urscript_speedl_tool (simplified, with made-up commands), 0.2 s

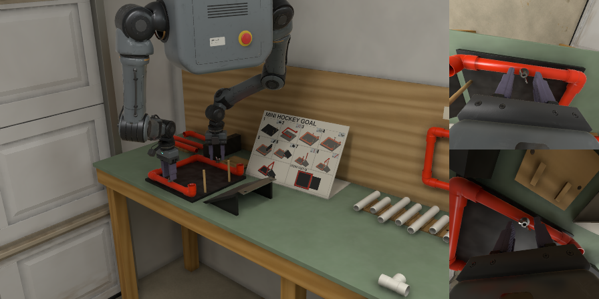R -66 805 2019, 0 100 0, 100 0 -9, 41. L -264 804 1827, 0 100 0, -67 0 74, 41. Base. Camera 873, -1 36 93, 100 4 0

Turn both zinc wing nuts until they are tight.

right: speedl(in_tool([-0.003, 0.001, 0.003, 0.00, 0.01, -1.97]), a=5)
right: rq_move(253)
left: speedl(in_tool([-0.004, 0.002, 0.000, 0.01, 0.01, -1.95]), a=5)
left: rq_move(253)
set_base([0.000, 0.000, 0.00])
